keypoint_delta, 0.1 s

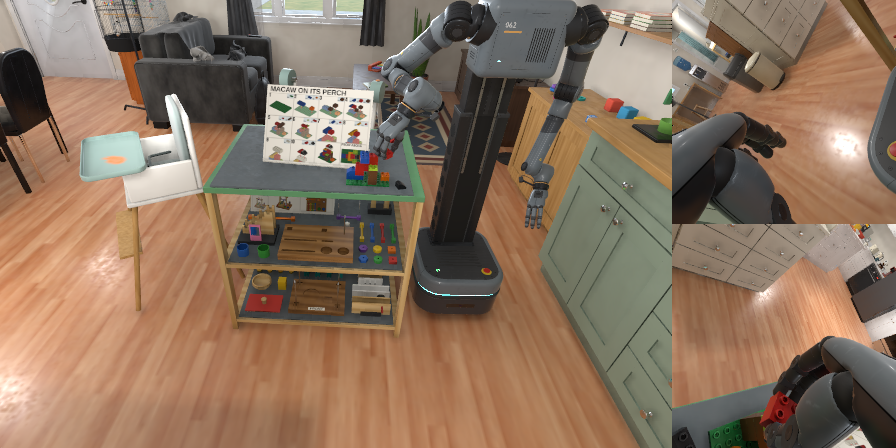R 190 570 1212, -7 97 22, -80 7 -59, 25, tips 16 26 123, 25 67 125, 6 68 125, -13 42 57. L 904 979 1412, 14 97 -20, 53 9 84, 96, tips 17 13 122, 29 -106 123, 6 -107 125, -18 -107 121. Base. Camera 1520, 1 59 81, 100 -2 0

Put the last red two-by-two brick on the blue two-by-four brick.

R449487519528497487557503499t504531488i499483495m500485494r500499500 L500500500i500500500m500500500 B500500500
